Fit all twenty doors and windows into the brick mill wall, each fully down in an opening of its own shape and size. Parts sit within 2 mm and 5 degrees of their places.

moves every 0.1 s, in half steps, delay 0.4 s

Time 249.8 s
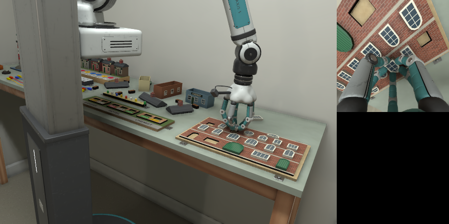C520 R562590464500600500564500577029t500476647i520493647m513518647r487518647l479493647e513437465

hold
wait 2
R498502501
R500506500500498500500t500503499i497500498m498497498r501498499l504500498
R499510498t500501500i499500500m499499500r500499500l501500500
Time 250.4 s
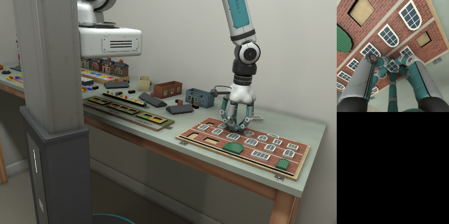C520 R562590464500600500564500577029t500476647i520493647m513518647r487518647l479493647e513437465

R497508499t500499500i501500500m500501500r500501500l499500500
R497506499r500501500
R497504499t500499500i501500500m501501500r500501500l499500500
Rt500499500r499501500
Rt500497500i503499500m502502500r498503500l497499500
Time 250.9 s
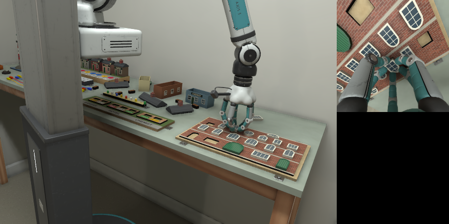C520 R562591464500600500563500577030t500476647i520493647m513518647r487518647l479493647e514438465

hold
Rt500499500i504498500m502502500l497499500
Ri503499500
hold
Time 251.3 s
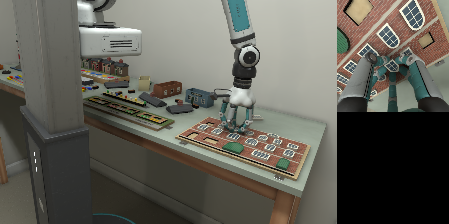C520 R562593464500600500563500577033t500475647i522493647m514520647r486519647l477493647e515439465

hold
R500492500
R498486501
R497474514500502500500
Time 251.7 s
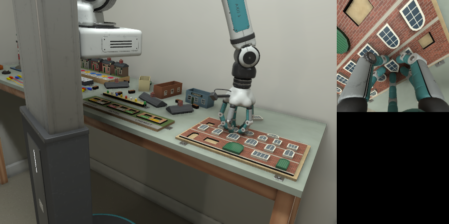C520 R562593464500600500563500577038t500473647i525492647m516522647r484521647l474492647e515439465

R498464528500506500500t500502500i498500500m498498500r501499500l502501500
R499464554500510500500t500505500i495502500m496496500r503496500l505502500
R496472578500516500500t500503499i495502498m496496498r503496498l505502498
R497480597500518500500t500501500i499501500m499498500r501499500l502500500
